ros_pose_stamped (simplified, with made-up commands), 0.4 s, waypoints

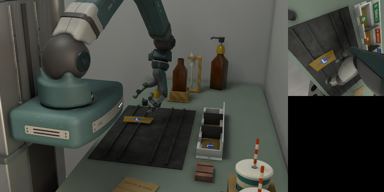R 127 424 80, -62 -47 -63, 69 5 -72, 41, tips 15 9 125, 15 85 125, 7 43 74. Base. Camera 474 -734 526, -27 91 -33, 96 29 0
pose: {position: {x: 0.1266, y: 0.4239, z: 0.0797}, orientation: {x: -0.548, y: -0.716, z: 0.417, w: 0.117}}
gripper: {position: 0.0405}
thumb: {thumb_x: 0.0151, thumb_y: 0.0086, thumb_z: 0.1247}
index: {index_x: 0.0152, index_y: 0.0850, index_z: 0.1253}
middle: {middle_x: 0.0066, middle_y: 0.0432, middle_z: 0.0739}
base: {forward: 0.0000, left: 0.0000, turn_left: 0.000}

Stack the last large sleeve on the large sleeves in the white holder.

pose: {position: {x: 0.1025, y: 0.4380, z: 0.0729}, orientation: {x: -0.827, y: -0.452, z: 0.321, w: 0.090}}
gripper: {position: 0.0406}
thumb: {thumb_x: 0.0152, thumb_y: 0.0082, thumb_z: 0.1247}
index: {index_x: 0.0153, index_y: 0.0852, index_z: 0.1253}
middle: {middle_x: 0.0066, middle_y: 0.0433, middle_z: 0.0735}
base: {forward: 0.0001, left: 0.0000, turn_left: 0.000}
